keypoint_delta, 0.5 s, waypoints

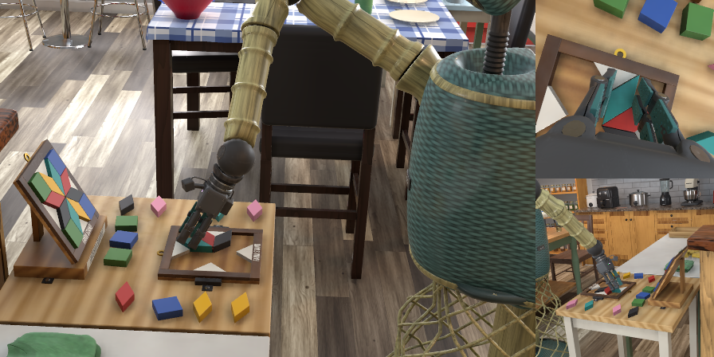R -152 975 1754, -46 89 1, 3 0 100, 37. Camera 1021, 1 42 91, 100 -3 0

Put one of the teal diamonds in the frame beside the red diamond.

R500501500499499487500499513
